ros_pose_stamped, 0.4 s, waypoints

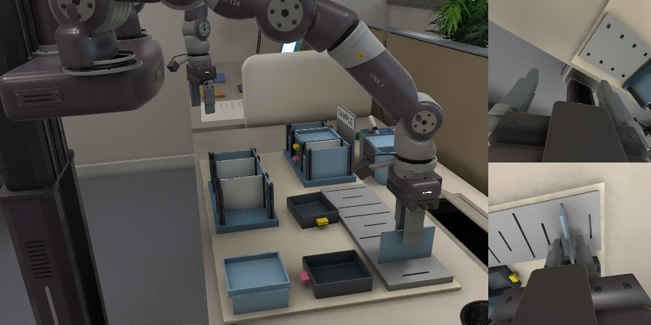R 565 -324 83, 0 0 -100, 0 -100 0, 22. L 241 339 176, -1 -1 -100, 34 -94 0, 94. Base. Camera 194 -982 534, 11 92 -39, 99 -14 -5
right_pose: {position: {x: 0.5651, y: -0.3236, z: 0.0831}, orientation: {x: -1.000, y: 0.000, z: -0.001, w: 0.001}}
right_gripper: {position: 0.0219}
left_pose: {position: {x: 0.2414, y: 0.3393, z: 0.1763}, orientation: {x: 0.985, y: 0.175, z: -0.004, w: 0.003}}
left_gripper: {position: 0.0940}
base: {forward: 0.0000, left: 0.0000, turn_left: 0.000}

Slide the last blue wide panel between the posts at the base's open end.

right_pose: {position: {x: 0.5654, y: -0.3241, z: 0.0840}, orientation: {x: -1.000, y: 0.000, z: -0.002, w: 0.001}}
right_gripper: {position: 0.0054}
left_pose: {position: {x: 0.2416, y: 0.3394, z: 0.1762}, orientation: {x: 0.985, y: 0.174, z: -0.004, w: 0.004}}
base: {forward: 0.0000, left: 0.0001, turn_left: 0.000}
